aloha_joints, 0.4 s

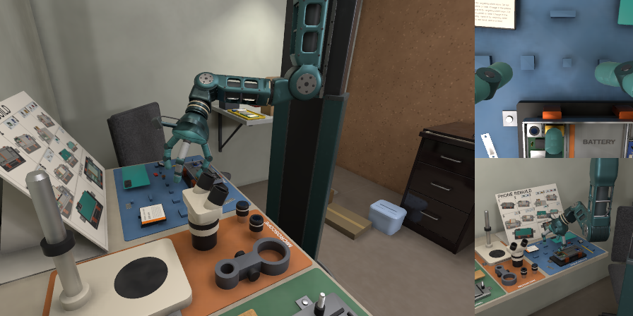R joints 59 -9 103 49 -80 84, 324 -211 870, 25 -16 -96, -86 -49 -15, 83, tips 0 -50 152, 43 25 152, -44 25 153. Torso joints 807. Base. Camera 769 213 1160, -80 -46 -38, -50 86 2
[1.033, -0.159, 1.792, 0.849, -1.396, 1.462, 0.56, 0.000, -0.050, 0.152, 0.043, 0.025, 0.152, -0.044, 0.025, 0.153, 0.807, 0.000, 0.000, 0.000]

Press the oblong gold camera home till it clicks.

[1.032, -0.155, 1.761, 0.852, -1.377, 1.443, 0.57, 0.000, -0.050, 0.152, 0.044, 0.025, 0.152, -0.044, 0.025, 0.153, 0.807, 0.000, 0.000, 0.000]
